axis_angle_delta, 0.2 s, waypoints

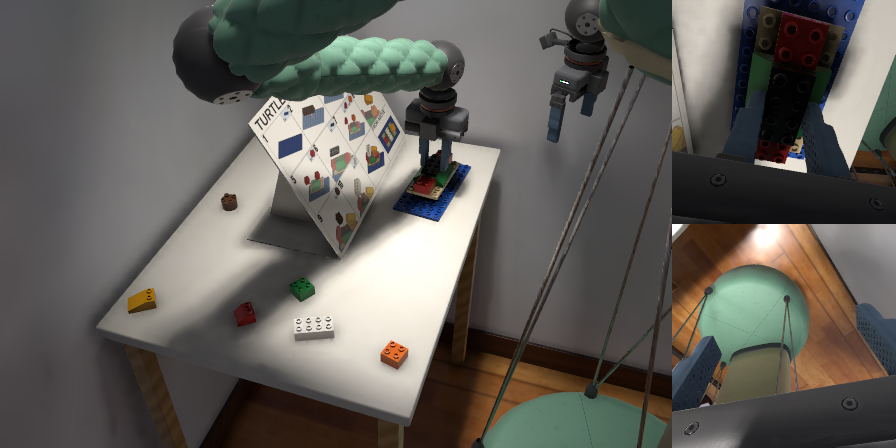R 320 -225 852, 0 0 -100, -1 -100 0, 110. L 505 -57 767, 0 0 -100, -96 -29 0, 31. Base. Camera -154 839 1548, 56 -52 -65, -71 -70 -5

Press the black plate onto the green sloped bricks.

right position: 0.0 0.0 0.0; rotation: -1.00 0.00 0.02 0.1
left position: -0.1 0.0 -0.3; gripper: 0.0
base: 0.0 0.0 0.0
